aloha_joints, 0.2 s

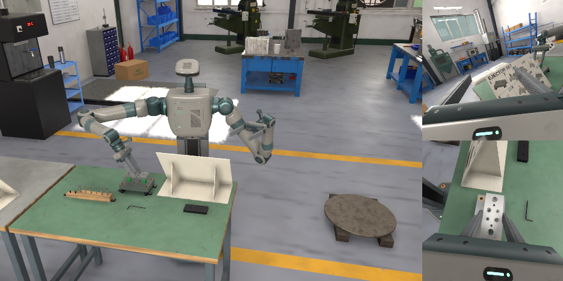R joints 78 73 -81 122 101 -66 -35, 495 -292 969, 9 47 -88, 98 -18 0, 56. L joints 6 34 46 142 -80 77 -18, 441 316 1184, 71 -70 -7, -71 -70 -13, 128. Torso joints 715. Base. Camera 2177 189 2002, -90 -2 -44, -2 100 -1
[0.099, 0.588, 0.808, 2.485, -1.400, 1.349, -0.317, 1.00, 1.358, 1.281, -1.412, 2.128, 1.765, -1.144, -0.611, 0.44, 0.715, 0.000, 0.000, 0.000]

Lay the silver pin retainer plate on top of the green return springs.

[0.099, 0.588, 0.807, 2.484, -1.401, 1.350, -0.318, 1.00, 1.344, 1.318, -1.417, 2.150, 1.765, -1.130, -0.628, 0.36, 0.715, 0.000, 0.000, 0.000]
